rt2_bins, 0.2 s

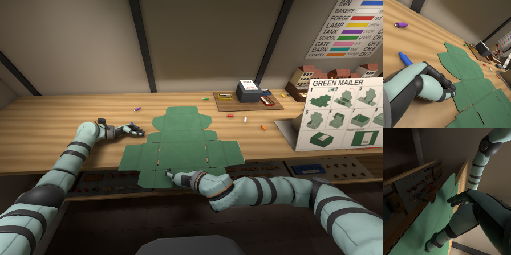R 380 15 870, 71 3 -71, 0 100 4, 81, tips 13 -11 103, 18 89 104, 4 90 105. L 581 205 873, -33 -92 -19, -91 26 33, 0, tips 12 -35 104, 18 -42 105, 3 -41 105. Base. Head -3 39. Camera 148 -4 1361, 68 -4 -73, -5 -100 1

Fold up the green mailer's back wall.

0 128 128 125 128 128 128 0 128 128 128 128 128 128 128 128 128 128 128 128 128 128 128 255 128 129 128 128 127 128 128 128 128 128 128 128 128 128
